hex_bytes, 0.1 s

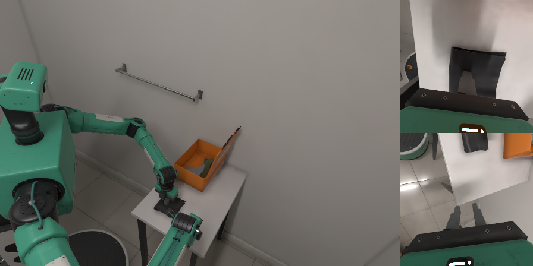R 67 903 499, 21 90 38, 43 -43 80, 30. L -67 1047 745, 0 100 0, 87 0 -49, 0. Base. Camera 1063, 6 61 79, 99 -10 0

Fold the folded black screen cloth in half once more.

800800800800800800B9B8007AA804800800800FB2800800800
